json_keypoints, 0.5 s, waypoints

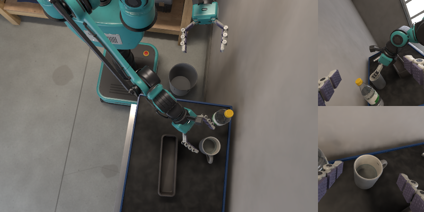R 547 530 152, 39 70 -60, 87 -48 0, 104. L 270 458 357, 99 6 -14, 1 -95 -31, 116. Camera 616 357 1067, -19 -3 -98, -14 99 0
{"right": {"points": [500.5, 446.4, 224.6, 492.6, 560.2, 152.2, 601.1, 500.1, 152.1]}, "left": {"points": [151.2, 451.1, 373.2, 270.6, 393.2, 335.5, 269.1, 522.5, 377.5]}}

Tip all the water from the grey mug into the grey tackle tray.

{"right": {"points": [500.0, 446.0, 190.8, 492.1, 559.7, 118.3, 600.5, 499.6, 118.2]}, "left": {"points": [151.2, 450.3, 339.4, 270.5, 392.4, 301.6, 269.1, 521.7, 343.7]}}
